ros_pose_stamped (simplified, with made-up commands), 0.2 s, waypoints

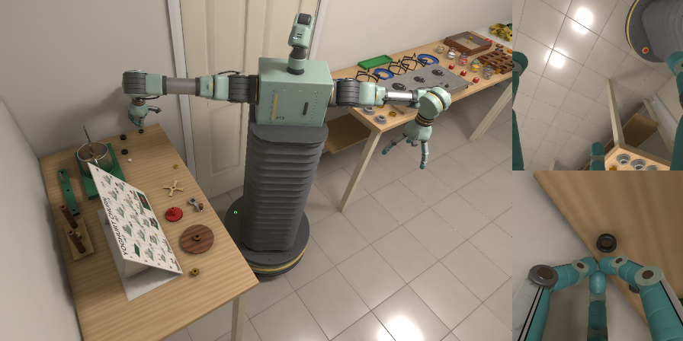R -150 -698 53, -14 -20 -97, 87 -50 -2, 4, tips 0 -10 146, 8 5 147, -9 5 147. L 241 441 286, 1 0 -100, 0 -100 0, 142, tips 0 82 147, 71 -41 147, -71 -41 147. Base. Camera 1122 -224 1113, -68 7 -73, 3 100 7
right_pose: {position: {x: -0.1503, y: -0.6980, z: 0.0526}, orientation: {x: 0.858, y: 0.499, z: -0.114, w: 0.053}}
right_gripper: {position: 0.0036}
right_thumb: {thumb_x: 0.0000, thumb_y: -0.0097, thumb_z: 0.1463}
right_index: {index_x: 0.0085, index_y: 0.0049, index_z: 0.1467}
right_middle: {middle_x: -0.0087, middle_y: 0.0049, middle_z: 0.1469}
left_pose: {position: {x: 0.2411, y: 0.4408, z: 0.2863}, orientation: {x: 1.000, y: 0.001, z: 0.003, w: 0.001}}
left_gripper: {position: 0.1421}
left_thumb: {thumb_x: 0.0000, thumb_y: 0.0820, thumb_z: 0.1466}
left_index: {index_x: 0.0711, index_y: -0.0411, index_z: 0.1465}
left_middle: {middle_x: -0.0711, middle_y: -0.0411, middle_z: 0.1465}
base: {forward: 0.0000, left: 0.0000, turn_left: 0.000}

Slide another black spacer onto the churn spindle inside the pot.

right_pose: {position: {x: -0.1523, y: -0.6979, z: 0.0266}, orientation: {x: 0.858, y: 0.499, z: -0.113, w: 0.053}}
right_gripper: {position: 0.0028}
right_thumb: {thumb_x: 0.0000, thumb_y: -0.0097, thumb_z: 0.1461}
right_index: {index_x: 0.0086, index_y: 0.0048, index_z: 0.1468}
right_middle: {middle_x: -0.0080, middle_y: 0.0046, middle_z: 0.1462}
left_pose: {position: {x: 0.2409, y: 0.4406, z: 0.2863}, orientation: {x: 1.000, y: 0.002, z: 0.000, w: 0.000}}
base: {forward: 0.0000, left: -0.0006, turn_left: 0.000}
